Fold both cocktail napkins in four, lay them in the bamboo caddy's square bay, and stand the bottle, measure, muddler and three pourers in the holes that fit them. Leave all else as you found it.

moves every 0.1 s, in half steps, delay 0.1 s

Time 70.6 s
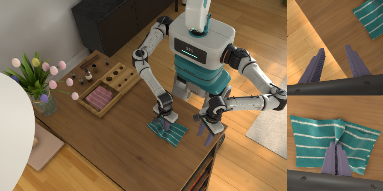C553 R502849450500600500426500567002e472781519 L546825417484598493456500590051e627778440

R496412502
R483406509
R464414518498500499500
R437438527
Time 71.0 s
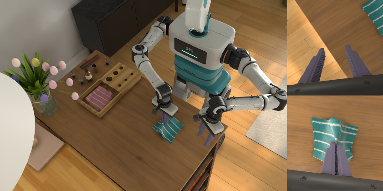C553 R499831451500600500426500567002e470771522 L546825417484598493456500590051e627778440

R417462537499500497500
R408476540498500496500
R407480542498500496500
R407482542499500497500
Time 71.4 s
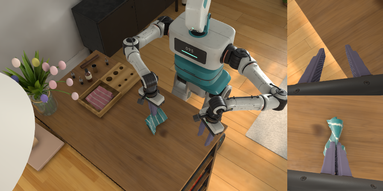C553 R481822459502600497426504567002e456769533 L546825417484598493456500590051e627778440

R408482540499500497500
R408482540498500496500
R408482540498500496500
R411484540498502496500
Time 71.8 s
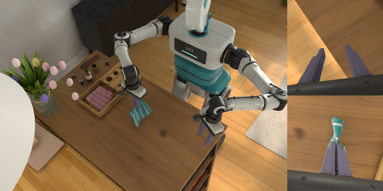C553 R461818468505600495426507567002e445770545 L546825417484598493456500590051e627778440

R416484538
R430486530498500499500
R449490523
R474496512
